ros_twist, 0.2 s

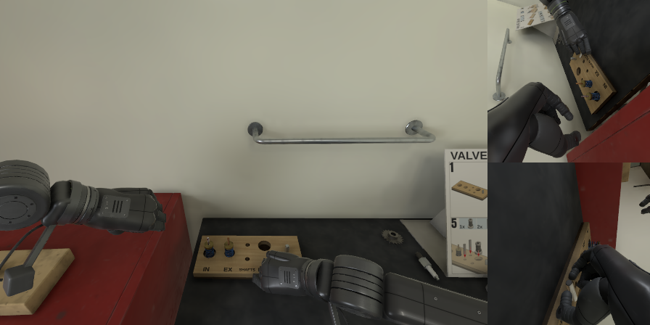R 502 -1 19, 67 6 -74, -9 100 0, 9, tips 17 30 106, 18 64 108, 7 43 74, -10 40 66, -21 39 59. L 470 263 167, 56 12 -82, -21 98 0, 9, tips 15 -30 124, 15 -64 126, 7 -44 74, -10 -40 66, -21 -39 60. Base. Head 9 20. Camera 163 15 503, 87 14 -48, 15 -99 -2

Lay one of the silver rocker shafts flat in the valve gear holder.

right_twist: {linear: {x: 0.000, y: 0.000, z: 0.000}, angular: {x: 0.00, y: 0.00, z: 0.00}}
right_gripper: {position: 0.008}
right_thumb: {thumb_x: 0.000, thumb_y: 0.006, thumb_z: 0.000}
right_index: {index_x: 0.003, index_y: -0.013, index_z: 0.000}
right_middle: {middle_x: 0.000, middle_y: 0.000, middle_z: 0.000}
right_ring: {ring_x: 0.000, ring_y: 0.000, ring_z: 0.000}
right_little: {little_x: 0.000, little_y: 0.000, little_z: 0.000}
left_twist: {linear: {x: 0.000, y: 0.000, z: 0.000}, angular: {x: 0.00, y: 0.00, z: 0.00}}
left_gripper: {position: 0.009}
left_thumb: {thumb_x: 0.000, thumb_y: 0.000, thumb_z: 0.000}
left_index: {index_x: 0.000, index_y: 0.000, index_z: 0.000}
left_middle: {middle_x: 0.000, middle_y: 0.000, middle_z: 0.000}
left_ring: {ring_x: 0.000, ring_y: 0.000, ring_z: 0.000}
left_little: {little_x: 0.000, little_y: 0.000, little_z: 0.000}
cmd_vel: {linear: {x: 0.000, y: 0.000}, angular: {z: 0.00}}
head: {pan: 0.00, tilt: 0.00}
